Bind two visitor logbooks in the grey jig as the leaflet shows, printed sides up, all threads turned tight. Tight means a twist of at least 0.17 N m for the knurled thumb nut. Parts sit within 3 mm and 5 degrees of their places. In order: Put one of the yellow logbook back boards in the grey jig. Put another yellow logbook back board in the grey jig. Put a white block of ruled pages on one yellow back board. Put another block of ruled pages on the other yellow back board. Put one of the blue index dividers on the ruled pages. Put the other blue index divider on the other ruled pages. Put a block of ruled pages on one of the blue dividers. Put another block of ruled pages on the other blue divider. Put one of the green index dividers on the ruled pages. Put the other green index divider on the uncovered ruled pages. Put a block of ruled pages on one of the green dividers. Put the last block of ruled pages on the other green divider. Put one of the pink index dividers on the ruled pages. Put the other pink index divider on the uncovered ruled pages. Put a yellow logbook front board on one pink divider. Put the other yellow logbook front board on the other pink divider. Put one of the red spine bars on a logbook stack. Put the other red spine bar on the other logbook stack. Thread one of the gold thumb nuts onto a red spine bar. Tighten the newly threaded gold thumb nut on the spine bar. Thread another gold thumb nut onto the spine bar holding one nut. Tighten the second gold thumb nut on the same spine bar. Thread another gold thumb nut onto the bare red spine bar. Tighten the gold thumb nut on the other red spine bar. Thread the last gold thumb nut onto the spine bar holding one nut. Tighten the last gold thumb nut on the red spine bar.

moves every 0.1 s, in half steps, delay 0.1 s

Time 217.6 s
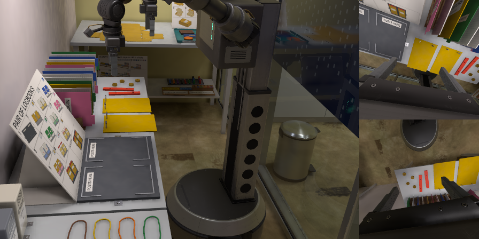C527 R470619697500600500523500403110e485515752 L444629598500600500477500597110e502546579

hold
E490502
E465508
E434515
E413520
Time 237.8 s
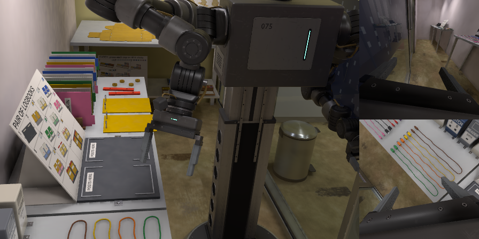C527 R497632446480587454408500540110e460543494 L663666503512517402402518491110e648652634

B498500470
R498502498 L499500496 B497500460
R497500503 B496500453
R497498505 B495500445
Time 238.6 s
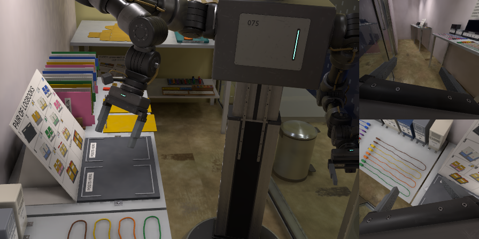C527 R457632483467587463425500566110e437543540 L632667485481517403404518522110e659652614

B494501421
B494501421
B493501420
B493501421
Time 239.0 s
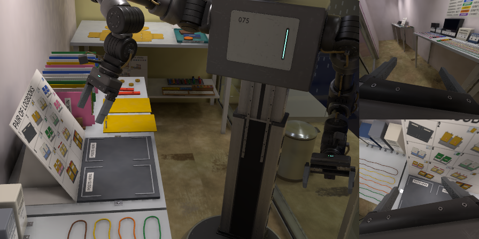C527 R433632524458587473447500584110e430543579 L602667478455517412414518547110e663652597

B494501422
B495501426
B494501429
B494501434
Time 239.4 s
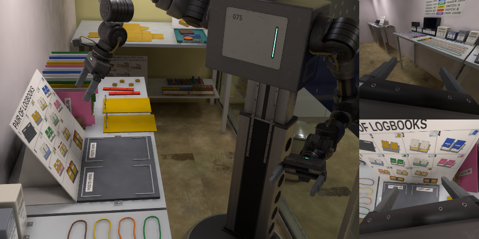C527 R423632557453587482465500593110e432543617 L580667478439517423425518564110e664652580

R503500499 B495500442
B496500447
B497500455
R499500497 L501500498 B498500463
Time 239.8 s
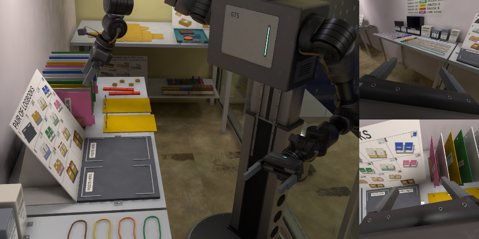C527 R421632587451587491481500598110e439543642 L561666482426517435437518576110e661652569

R499500497 B498500472
B498500480
R501498498500498500500 L503500499 B499500490
R501498496
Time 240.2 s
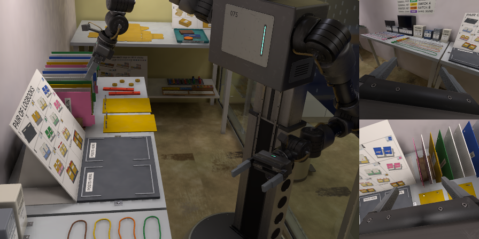C527 R421632596451587493486500599110e443543652 L556666484423517439441518579110e660652564

R500500496
hold
hold
hold
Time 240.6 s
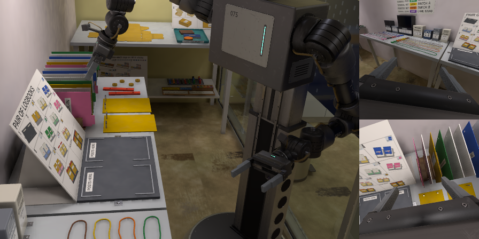C527 R421632595451587493485500599110e443543651 L556667483423517439441518579110e660652564

R506506502
R522538510499500502500
R540574519500500504500
R550592525500500506500
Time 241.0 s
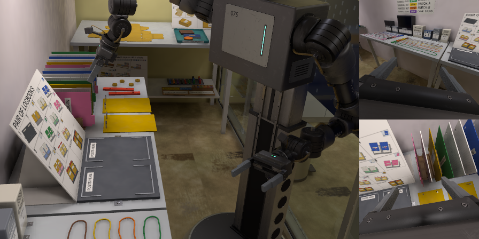C527 R425640597449586493486500599110e441548649 L556666483423517439441518579110e660652564

R554594527500500506497
R555592525498500506500e482566433
R555594525498500506496e486574418
R553592524500500506500e493586405
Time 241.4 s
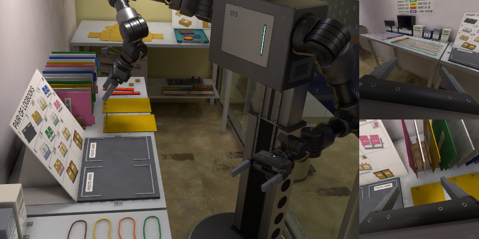C527 R437660603445583492486500599106e437562635 L556666483423517439441518579110e660651564

R549586523500498504500e500588397
R533554515e505558429 Le500502500
R511518504499500502500e504524472
R502498501e500504494
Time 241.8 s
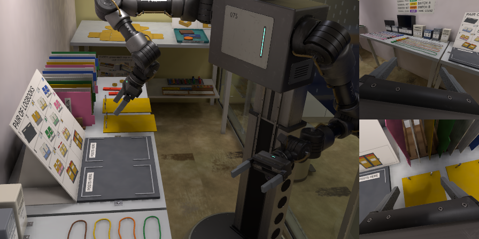C527 R443672605443582491485500599106e438575621 L556666483423517439441518579110e660651564

hold
hold
hold
hold
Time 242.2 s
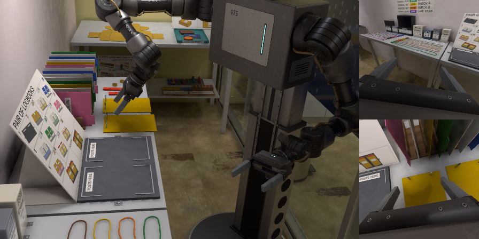C527 R444672606443582491485500599106e438575621 L556667483423517439441518579110e660651564

hold
hold
hold
R479530499
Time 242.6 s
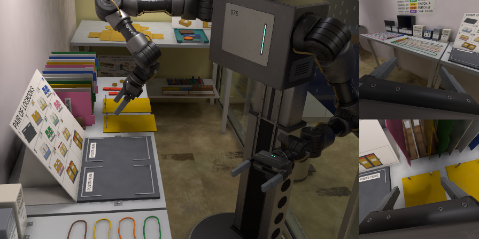C527 R444672606443582491485500599106e438575621 L556666483423517439441518579110e660651564

R460556498501500498500
R454560502e497556627
R460548500e506554603
R468538499e511548583
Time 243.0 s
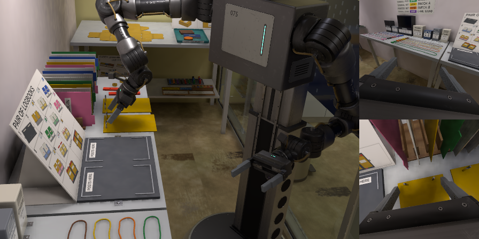C527 R434685605444582492486500599106e437585642 L556666484423517439441518579110e660652564

R476528495e513536561
R488516498e508520535
Re505508515
R500500500
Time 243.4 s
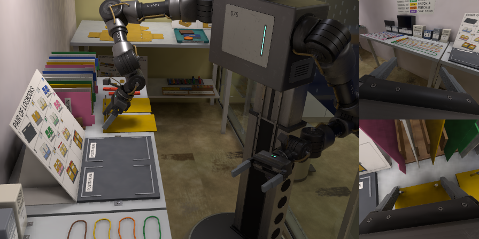C527 R432687605444582492485500599106e438590650 L556666483423517439441518579110e660652564

hold
hold
R500500500500500500464
R500500500
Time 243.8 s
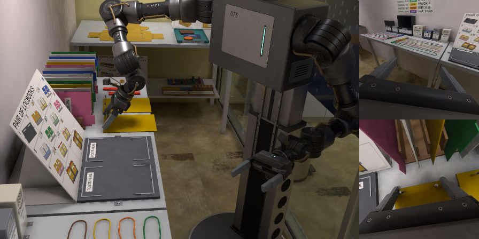C527 R432687605444582492485500599106e438590651 L556666483423517439441518579110e660652564

hold
hold
hold
hold
hold
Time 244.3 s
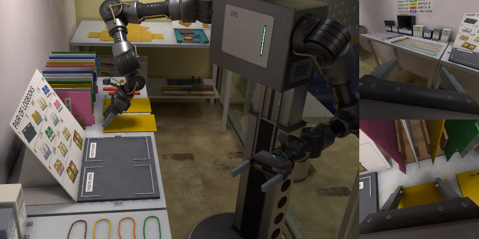C527 R432687605444582492485500599085e438590651 L556666483423517439441518579110e660652564

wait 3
R502492501e502502505
R502480501e503496503
R501456498e498476495
R502436490e493460478
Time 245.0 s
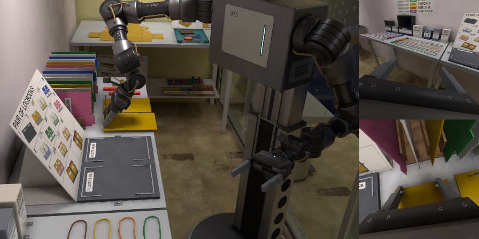C527 R432683605444582491485500599085e438588651 L556666483423517439441518579110e660652564

R500440466
R501460436e493466405
R501482408e496466370
R502496394503500499500e506470359 Le500500500
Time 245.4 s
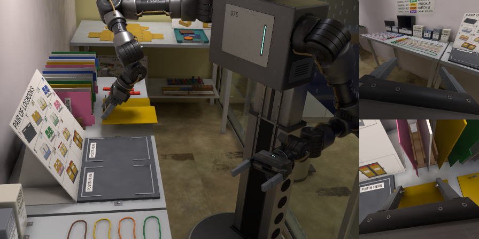C527 R432674590444582491485500599085e436581634 L556667483423517438441518579110e660652564

R502500387e513480375
R505498386503500499500e520496392 Le500494500
R506500389e524504404
R504500388501500498500
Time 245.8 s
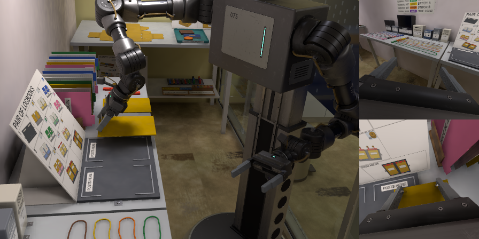C527 R433674569444583493485498599085e440579609 L556666483423517439441518579110e660651564

R504506388
R506502389501500498500
R506500389
R504500388
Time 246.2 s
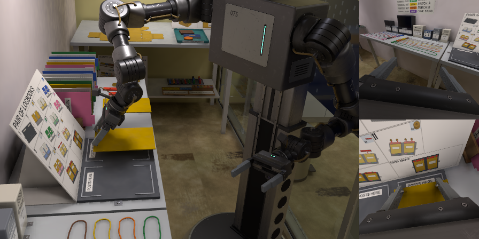C527 R434675545445583494486497599085e448581592 L556666483423517439441518579110e660651564

R504500388501498498500
R503500390
R504500388
R503502390500500500500
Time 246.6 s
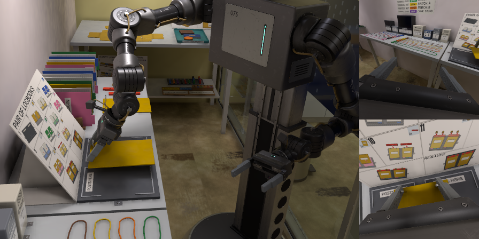C527 R435675521446584495485497599085e461585575 L556666483423517438441518579110e660651564

R503506403
R501510417500500500500
R501520451
R500526483
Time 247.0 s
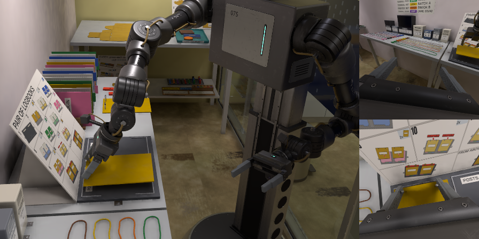C527 R436678504446584496486496599085e478592561 L556667483423517439441517579110e660651564

R496520499
R497508503
hold
hold
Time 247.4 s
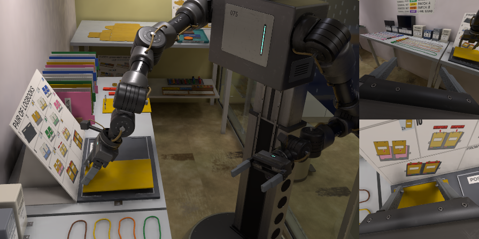C527 R435681504446584495485496599085e479594561 L556666483423517439441518579110e660651564

hold
hold
hold
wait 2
R500506500500498500500
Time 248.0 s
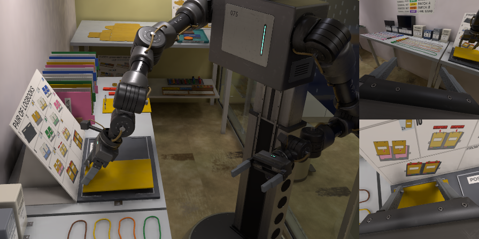C527 R435681504446584495486496599085e479594561 L556666483423517439441518579110e660651564

R502512501
R502514501
R500510500
R497506497
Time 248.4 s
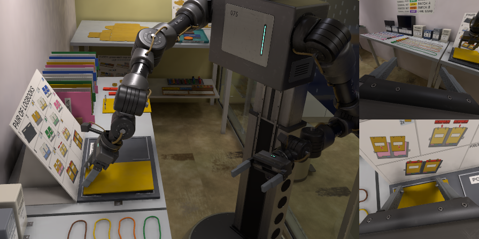C527 R435683504446584495485496599085e480596561 L556666483423517439441518579110e660651564

R496502494
R498504495496500499500
R499504497492500499500e475504516
R498502499493500502500
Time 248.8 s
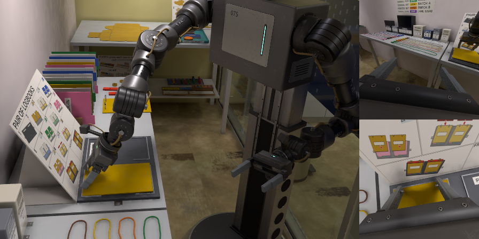C527 R434684503446584493485499599085e479597562 L556666483423517439441518579110e660652564

R499500502496500505500
R501500503
hold
hold
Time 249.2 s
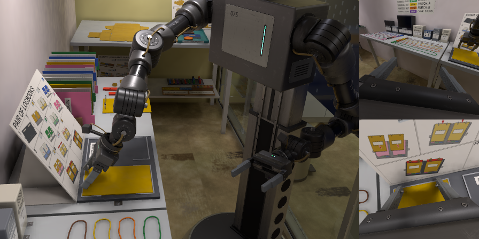C527 R435685503444582491485500599085e477597563 L556666483423517439441518579110e660652564

R501500503500500500500
hold
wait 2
R500500500500500500519
hold
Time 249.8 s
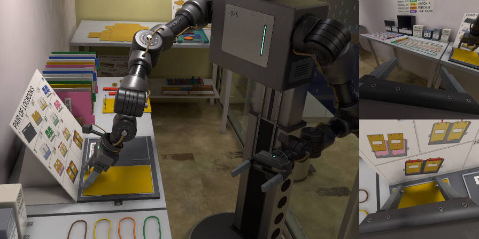C527 R435685504444582491485500599085e477597563 L556666483423517439441518579110e660652564

hold
hold
hold
hold
